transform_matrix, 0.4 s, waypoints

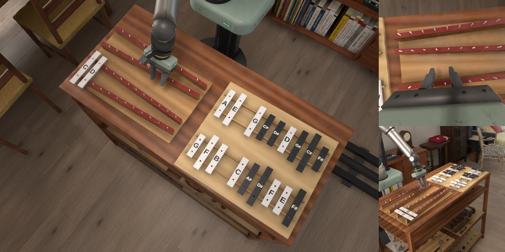R 550 76 954, 35 1 -94, 3 -100 0, 35. Base. Camera 900 503 1942, -26 -21 -94, -59 81 -2
matrix: 0.937 0.033 0.348 0.550 0.030 -0.999 0.014 0.076 0.348 -0.002 -0.937 0.954; gripper: 0.035
base: 0.000 0.000 0.000

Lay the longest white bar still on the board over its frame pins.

matrix: 0.938 0.034 0.346 0.491 0.031 -0.999 0.015 0.218 0.346 -0.003 -0.938 0.954
